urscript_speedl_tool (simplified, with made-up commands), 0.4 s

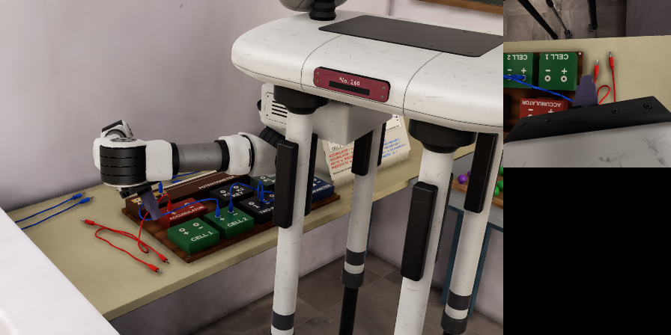R -225 763 1339, 45 84 -31, -59 2 -80, 0. Base. Camera 1676, 1 42 91, 100 -3 0

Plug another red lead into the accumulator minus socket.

speedl(in_tool([-0.060, 0.037, 0.102, -0.45, 0.59, 0.51]), a=5)
rq_move(162)
set_base([0.000, 0.000, 0.000])
